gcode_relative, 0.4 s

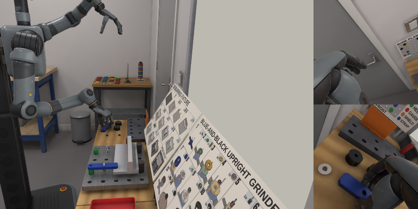R 422 -135 835, -1 -1 -100, 87 -50 0, 22, tips 17 29 122, 25 68 124, 6 67 123, -13 40 64. L 511 33 1384, 0 0 -100, -100 0 0, 96, tips 17 13 122, 29 -106 123, 6 -107 125, -18 -107 121. Base. Camera 159 -1385 1412, 41 85 -32, 91 -42 4

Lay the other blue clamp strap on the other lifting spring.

T1 G91 G1 X-0.2 Y-2.9 Z11.7 A0.0 B0.0 C-0.5 S7.3
T1 M100 (thumb) 0.0 1.4 -0.9
T1 M100 (index) 0.0 -1.6 -0.2
T1 M100 (middle) 0.0 -1.7 -0.3
T1 M100 (ring) -0.1 0.0 -2.6
